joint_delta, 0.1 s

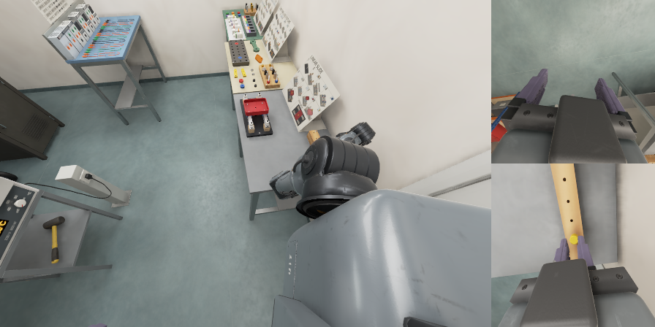R joints 11 12 132 110 -1 -104 -64, -153 -633 979, 11 -28 -95, -93 -36 0, 20. L joints 29 -2 14 76 -33 -106 20, 579 275 971, 0 0 -100, 0 -100 0, 94. Torso joints 558. Base. Head -77 60. Camera 175 -65 1674, 11 -49 -87, -98 -22 0

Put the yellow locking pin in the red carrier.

R500498498498501505503500 E500500
